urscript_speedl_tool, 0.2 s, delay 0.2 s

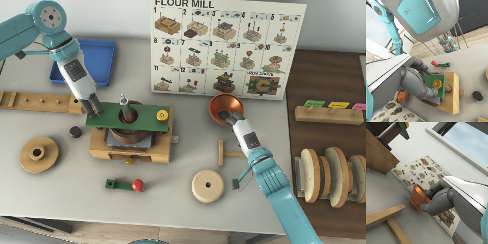R 158 874 395, -20 74 65, -27 -67 69, 6, tips 14 36 124, 21 56 126, 7 57 126. L -220 711 375, 1 100 0, -60 0 80, 46, tips 15 -16 124, 24 -77 125, 7 -78 125. Base. Camera 918, 1 91 42, 100 -2 0

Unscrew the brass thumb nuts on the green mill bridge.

speedl(in_tool([0.000, 0.000, 0.000, 0.00, 0.00, 0.00]), a=5) # right
rq_move(173) # right
set_thumb([0.000, 0.000, 0.000]) # right
set_index([0.004, -0.015, 0.006]) # right
set_middle([0.005, -0.014, 0.003]) # right
speedl(in_tool([0.000, 0.000, 0.000, 0.00, 0.00, 0.00]), a=5) # left
rq_move(132) # left
set_thumb([0.000, 0.000, 0.000]) # left
set_index([0.000, 0.000, 0.000]) # left
set_middle([0.000, 0.000, 0.000]) # left
set_base([0.000, 0.000, 0.00])
